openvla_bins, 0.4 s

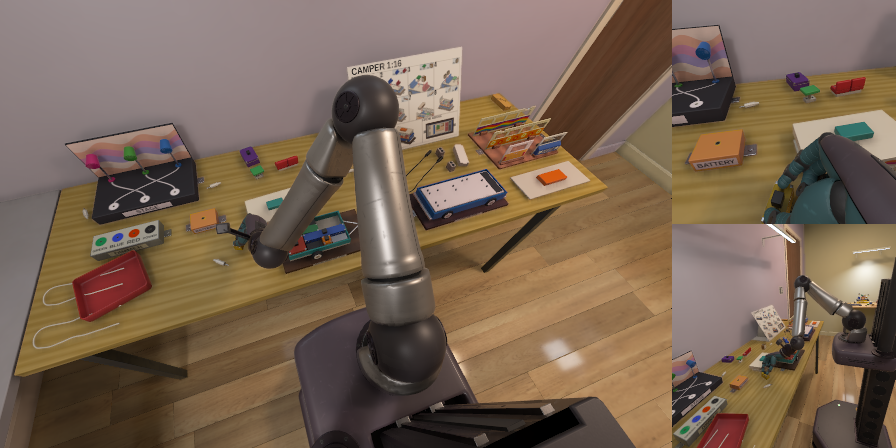R -277 36 806, -64 38 67, 8 -83 55, 12, tips 16 28 125, 15 66 125, 7 43 74, -10 41 66, -22 39 60. Base. Camera 733, 0 -55 -83

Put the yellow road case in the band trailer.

128 128 128 128 128 128 0 128 131 128 128 124 128 128 128 128 128 128 128 128 128 128 128 128 128
